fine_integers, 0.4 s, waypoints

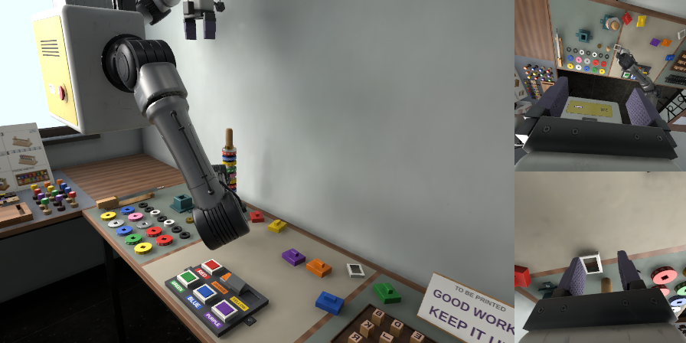R 255 -176 56, 0 0 -100, -100 5 0, 53. L 340 0 638, 0 0 -100, 0 -100 0, 94. Base. Camera -303 -949 583, 65 68 -34, 73 -69 2
25496,-17585,5553,21604,-22781,-16,5295,33996,39,63803,-31408,-2,3,9400,0,0,0

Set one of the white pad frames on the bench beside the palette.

27998,-14823,3971,21456,-22937,-10,5295,34008,16,63811,-31422,3,-1,9400,3,3,0
